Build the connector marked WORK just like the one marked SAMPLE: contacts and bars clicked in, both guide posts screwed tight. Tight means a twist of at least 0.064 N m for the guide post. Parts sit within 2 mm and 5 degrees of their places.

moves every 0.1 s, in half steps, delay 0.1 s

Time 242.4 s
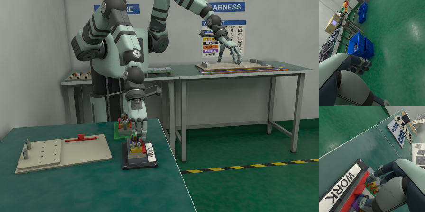C516 R486582468500600500512500401017t510518603i516559605m506538553r492536547e460482536 L581543588499600501434499575081t513510603i518411604m503411605r489410602e510457619

R428464538500446500500t502499501i497502500m500500505r500499505e432442504
R409488549500430500500t502499500m500500505r500499504e413456485
R405508553500422500500r500499504
R403520553502420500500r500499503
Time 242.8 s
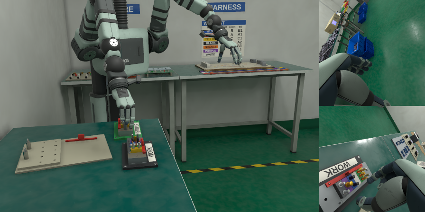C516 R471576477499600499550500414018t512518604i513560605m506537560r492535553e441470535 L581542589499600500434499575081t513510603i518411604m503411605r489410602e510457619

R403522553502418500500i500501500m499500501
R405522553500418498500
R405520553500418498500m500500501
R407520553500420500500
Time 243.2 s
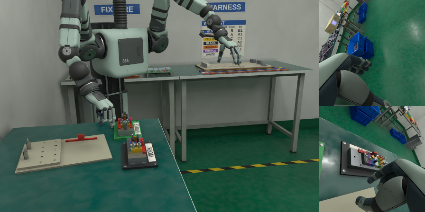C516 R453580486499600499586500449019t512517604i513561605m505537562r492534556e424472529 L581543588499600501434499575081t513510603i518411604m503411605r489410602e511457619

R411520549500424502500
R424522542500434502500
R440522535500446500500
R461522524500464500500
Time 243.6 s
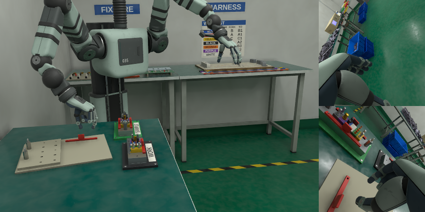C516 R434585496499600499600501501019t512517604i513561605m506537562r492534556e413478524 L581542588499600501434499575081t513510603i518411604m503411605r489410602e511457619

R479520515500482502500
R492512508
R498504504
R500500502500500500500
